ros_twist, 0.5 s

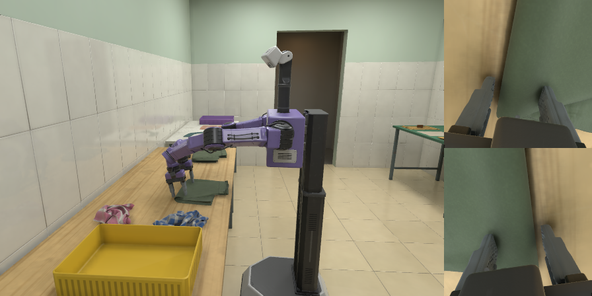R 581 -51 26, -17 -1 -98, 98 6 -17, 55. L 575 132 27, -17 -1 -99, -98 -6 17, 56. Base. Camera 151 1480 616, 14 -96 -24, -99 -14 -1

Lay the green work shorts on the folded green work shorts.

right_twist: {linear: {x: 0.000, y: 0.000, z: -0.017}, angular: {x: 0.00, y: 0.00, z: 0.00}}
right_gripper: {position: 0.055}
left_twist: {linear: {x: -0.001, y: -0.001, z: -0.016}, angular: {x: 0.00, y: 0.00, z: 0.00}}
left_gripper: {position: 0.056}
cmd_vel: {linear: {x: 0.000, y: 0.000}, angular: {z: 0.000}}
